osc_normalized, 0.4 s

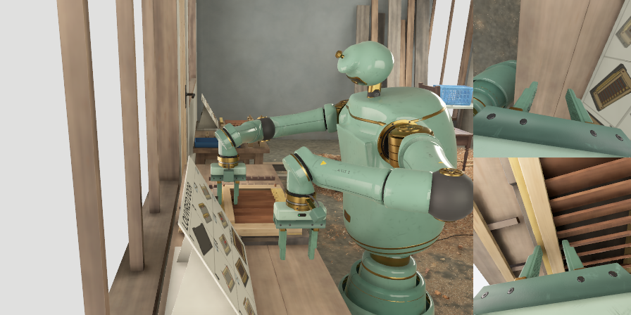R 544 -46 56, 0 0 -100, -100 -1 0, 40. L 399 362 84, 0 0 -100, 100 1 0, 56. Base. Camera 598 1220 553, -6 -96 -27, -100 6 2

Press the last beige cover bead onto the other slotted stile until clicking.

[-0.001, 0.001, 0.201, 0.000, 0.000, 0.000, 0.27, 0.000, 0.000, 0.000, 0.000, 0.000, 0.000, -0.02, 0.000, 0.000, 0.000]
